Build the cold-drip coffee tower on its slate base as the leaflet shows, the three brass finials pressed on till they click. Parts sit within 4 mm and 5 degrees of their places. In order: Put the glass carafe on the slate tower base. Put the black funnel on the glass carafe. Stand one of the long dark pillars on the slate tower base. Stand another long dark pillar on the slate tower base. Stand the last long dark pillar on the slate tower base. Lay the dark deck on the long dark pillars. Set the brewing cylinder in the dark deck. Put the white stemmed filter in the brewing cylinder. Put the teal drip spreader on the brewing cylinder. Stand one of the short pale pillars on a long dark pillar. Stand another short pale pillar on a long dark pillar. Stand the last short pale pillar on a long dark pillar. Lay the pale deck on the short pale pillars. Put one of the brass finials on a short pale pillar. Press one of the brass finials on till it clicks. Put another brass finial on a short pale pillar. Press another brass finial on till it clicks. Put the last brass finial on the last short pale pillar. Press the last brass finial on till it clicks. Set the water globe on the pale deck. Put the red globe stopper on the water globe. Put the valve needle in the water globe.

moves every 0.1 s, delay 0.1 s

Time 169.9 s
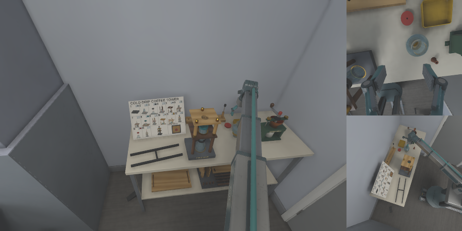C539 R615670462500599510600500499073e604613433

R532543513500504500500
R523535509
R512527505501502500500
R504516502
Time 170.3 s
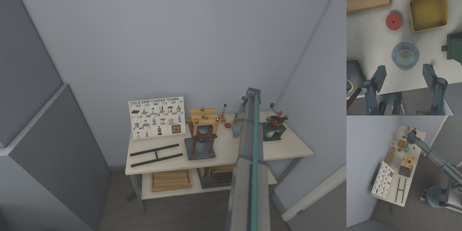C539 R625685467500599510600500495073e615627438

R501507501500501500500
hold
hold
hold
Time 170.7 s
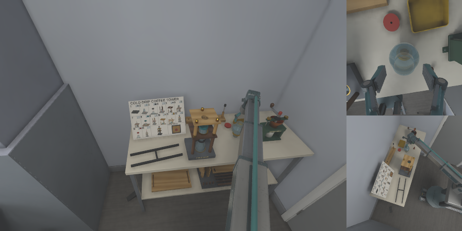C539 R626688467500599510600500494073e616631438

R500506499
R500512499
R500518500
R500519500
R499517500
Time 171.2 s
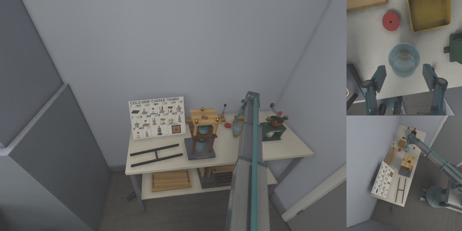C539 R626691467500599510600500494073e616634438

R499513500
R500507500
hold
hold
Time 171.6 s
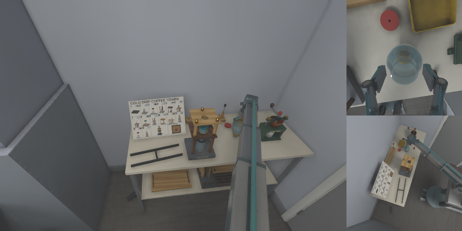C539 R626696467500599510600500494073e616638438

R500500500500500500467
hold
hold
hold
hold
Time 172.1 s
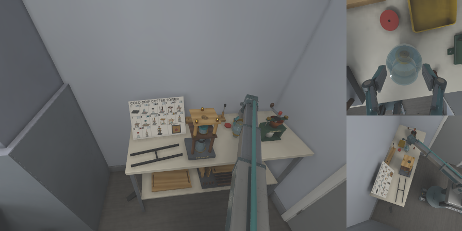C539 R626696467500599510600500494067e616638438

hold
hold
hold
R500495500
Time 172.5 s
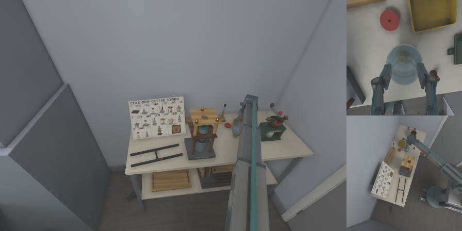C539 R626696467500599510600500494051e616638438

R500485500
R497468498
R493452495
R487442491
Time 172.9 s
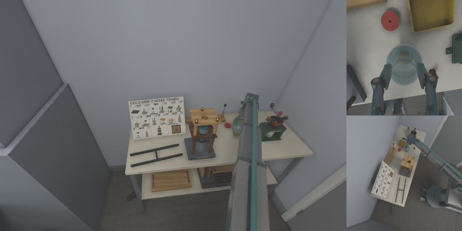C539 R626692467500599510600500494051e615634438

R480439486
R474440482
R471441480
R470442479
